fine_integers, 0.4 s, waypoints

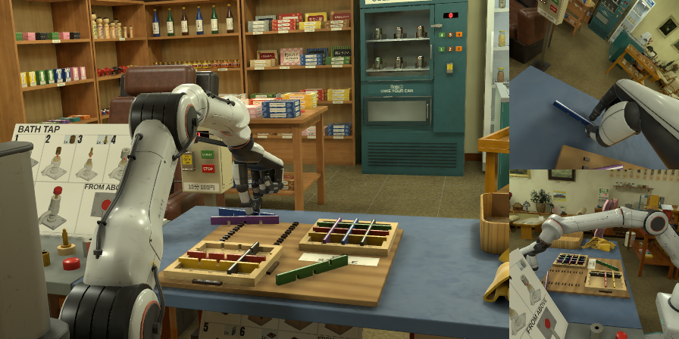R 841 188 31, 1 0 -100, 100 -4 1, 2, tips 22 49 176, 23 82 178, 9 62 106, -14 57 94, -30 55 84. Base. Camera -547 -558 464, 86 46 -21, 46 -89 -5
84119,18767,3083,22607,21745,36,156,2153,4912,17614,2259,8224,17827,879,6172,10555,-1418,5709,9374,-3007,5521,8449,0,0,0

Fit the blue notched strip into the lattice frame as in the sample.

84119,18767,2283,22576,21748,66,28,2161,5390,17617,2331,7402,17837,854,6190,10504,-1431,5695,9373,-2962,5590,8393,-27,1,0
